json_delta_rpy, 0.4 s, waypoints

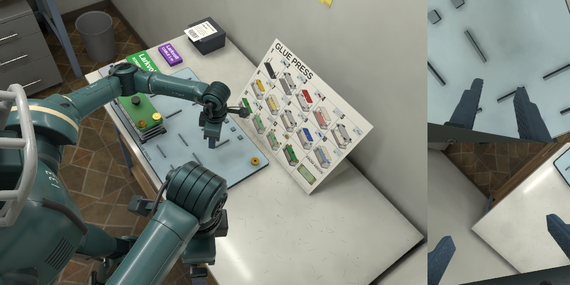R 404 -102 436, 0 0 -100, 0 100 0, 110. L 478 337 101, -1 0 -100, -23 -97 0, 38. Base. Camera 394 -297 1054, 7 54 -84, 100 -8 4

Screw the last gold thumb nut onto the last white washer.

{"right": {"position": {"x": 0.1, "y": -0.1, "z": 0.0}, "rotation": {"roll": 0.0, "pitch": 0.1, "yaw": 0.0}}, "left": {"position": {"x": 87.0, "y": -27.3, "z": -16.8}, "rotation": {"roll": -0.4, "pitch": -0.4, "yaw": 27.1}}, "base": {"forward": -0.1, "left": 0.0, "turn_left": 0.0}}
